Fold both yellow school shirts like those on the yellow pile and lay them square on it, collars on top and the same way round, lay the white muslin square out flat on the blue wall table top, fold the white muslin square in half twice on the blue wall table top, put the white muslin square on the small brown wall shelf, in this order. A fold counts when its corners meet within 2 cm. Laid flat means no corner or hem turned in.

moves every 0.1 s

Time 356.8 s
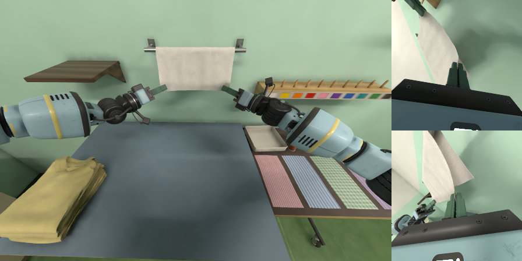C543 R535561379430494571559550563002e621567280 L474558379570494571441550563002e390539282 E500543

R500497484486499499500 L500497484486500500500
R501497483485499499500 L500496482485500501500
R500496481485500500500 L500495481485500501500
R500496481485500499500 L500495480485500500500
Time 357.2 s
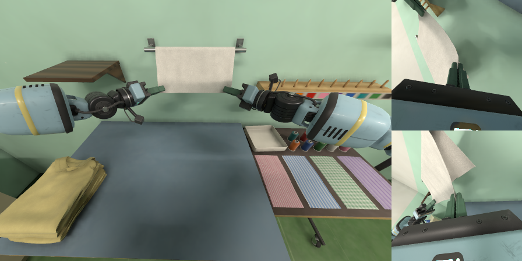C543 R535560371429509570559563551002e627546278 L474556371570510571440562550002e386530276 E500543

R500496481485500499500 L501495480485500500500
R501496481485500499500 L500496481485500500500
R501497481484500499500 L500496481485500500500
R500497482484500499500 L500496481485500500500
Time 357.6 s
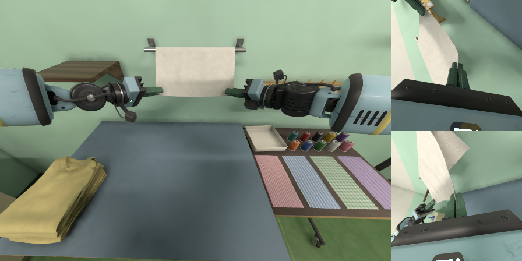C543 R535558363429525566559572536002e627525274 L474555363570525567441572535002e385519271 E500543

R500497482485500499500 L500496482485500500500
R500498481485500499500 L500497482485500500500
R500497481485500500500 L500497481485501500500
R500497482485500500500 L500497482485501500500
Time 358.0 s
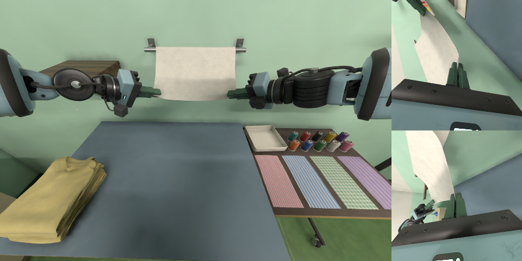C543 R535556355429539559559579518002e622507269 L474553355571539559441579518002e385513267 E500543

R500497484485500499500e483467489 L500497483485500500500e498494494
R500498486486500499500e489479492 L500498485487500501500e498498496
R500500488487500500500e495489495 L501499488488500501500e497502498
R500500490488500500500e497493496 L501500490488500500500e497504500
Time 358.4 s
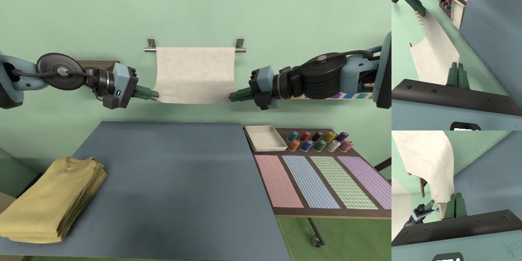C543 R535556348429551549559580502002e618497265 L474553348570551550440580502002e384512265 E500543

R501500490489500500500e497493496 L500499490489500500500e497505500
R500500490490501500500e498495496 L499499490490500500500e496507501
R499500490490500500500e498496497 L499500490490500500500e497507501
R499500490490500500500e498496498 L500500491490500500500e498507502
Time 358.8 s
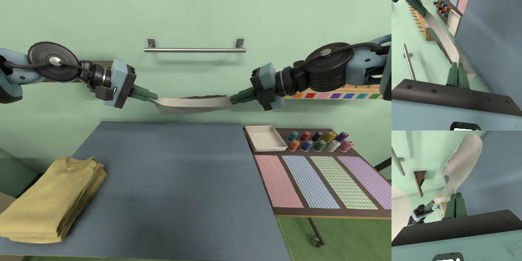C543 R535555344430558541559580489002e617495264 L474552344570558541441580489002e382514265 E500543

R500500491490500500500e499497499 L501500492490500500500e499506503
R500499493490500500500e499499500 L501500492490500500500
R500501494490500500500e500502502 L500500493490500500500
R500500496493500500500e500502502 L500500496493500500500
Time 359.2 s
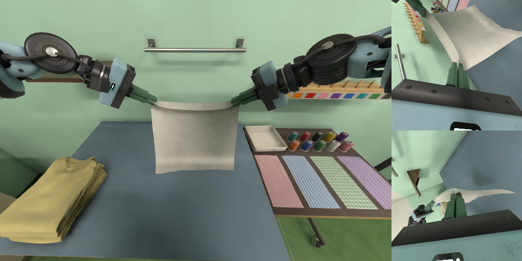C543 R535556340430564532559577477002e616495264 L474552340570564532441577477002e383516266 E500543

R500499498496500500500e500501501 L500500498497500500500
hold
hold
hold
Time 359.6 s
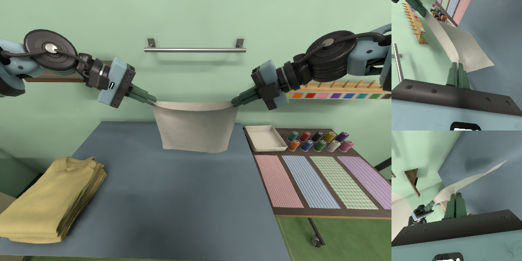C543 R535555340430565529560576475002e616495264 L474552340570564530441577475002e383516266 E500543

hold
hold
hold
hold
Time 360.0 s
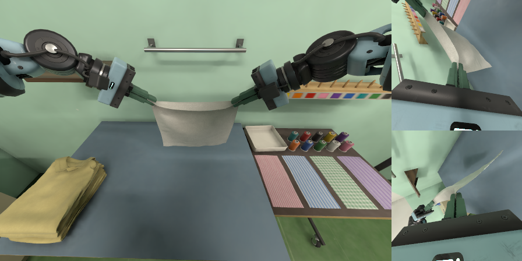C543 R535555340430565529560576475002e616495264 L474552340570564530441577475002e383516266 E500543

hold
hold
hold
hold
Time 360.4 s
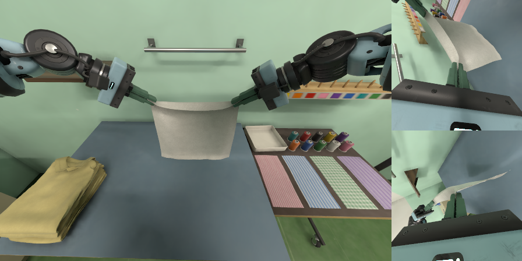C543 R535555340430565529560576475002e616495264 L474552340570564530441577475002e383516266 E500543

hold
hold
hold
hold
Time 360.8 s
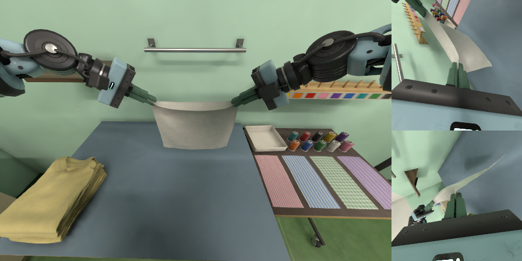C543 R535555340430565529560576475002e616495264 L474552340570564530441577475002e383516266 E500543

hold
hold
hold
hold
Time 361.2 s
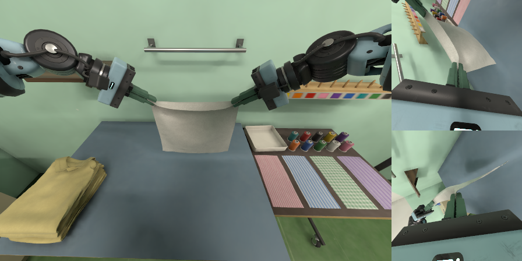C543 R535555340430565529559576475002e616495264 L474552340570564530441577475002e383516266 E500543

hold
hold
hold
hold
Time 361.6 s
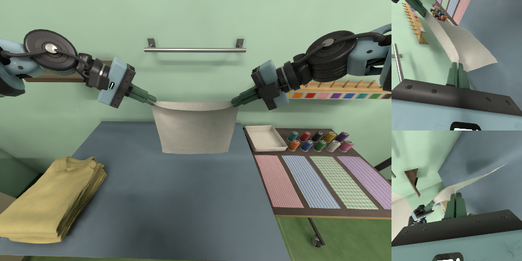C543 R535555340430565529559576475002e616495264 L474552340570564530441577475002e383516266 E500543

hold
hold
hold
hold
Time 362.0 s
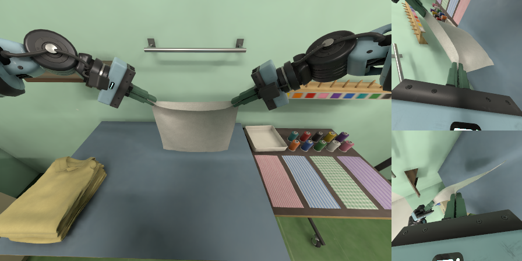C543 R535555340430565529559576475002e616495264 L474552340570564530441577475002e383516266 E500543

hold
hold
hold
hold
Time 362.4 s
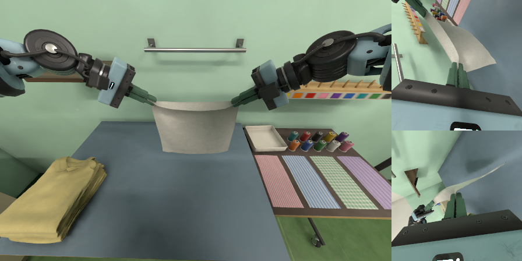C543 R535555340430565529560576475002e616495264 L474552340570564530441577475002e383516266 E500543

hold
hold
hold
hold
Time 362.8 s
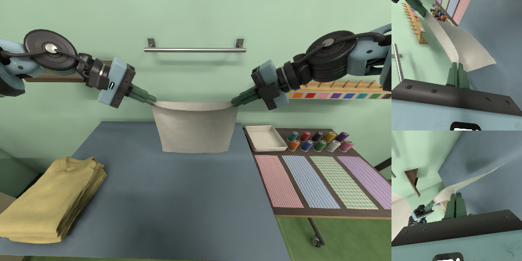C543 R535555340430565529560576475002e616495264 L474552340570564530441577475002e383516266 E500543

hold
hold
hold
hold
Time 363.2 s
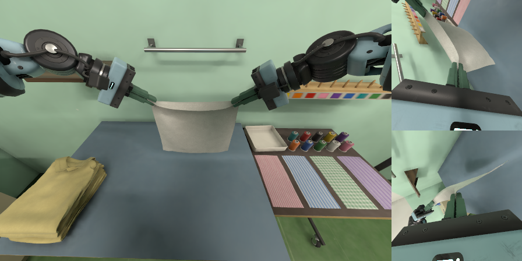C543 R535555340430565529560576475002e616495264 L474552340570564530441577475002e383516266 E500543

hold
hold
hold
hold
hold
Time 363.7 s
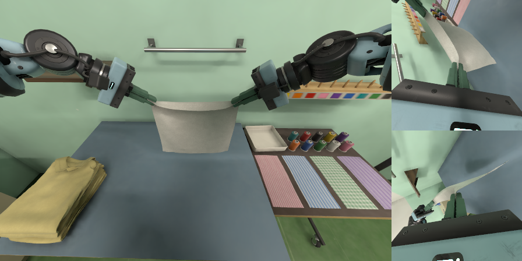C543 R535555340430565529559576475002e616495264 L474552340570564530441577475002e383516266 E500543

R500502507 L500502508499500500500
R500503515499500500500e499511513 L500503515498500500500
R499505518498500500500e500516516 L501504518498500500500
R500505517e500515514 L501504517498500500500
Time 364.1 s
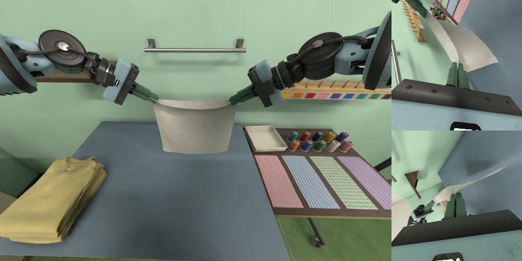C543 R535557346430565528560576473002e616499268 L474554346570565528441576473002e385517270 E500543

R500505515498500500500e499515513 L500505515
R500503515e499515513 L500505514499500500500
R500505515498500500500e499515512 L500506514499500500500
R500505514e498514512 L500505515498499500500
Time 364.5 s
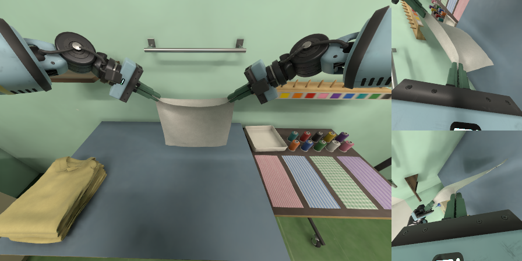C543 R535559352430566526560575472002e615506274 L474556352570566527440575472002e389519275 E500543

R500507514499501500500e498515512 L500506514
R500506514499501500500e498516512 L500506514499500500500
R500507514498500500500e497517512 L500508513498500500500
R500508514e496517512 L500509514
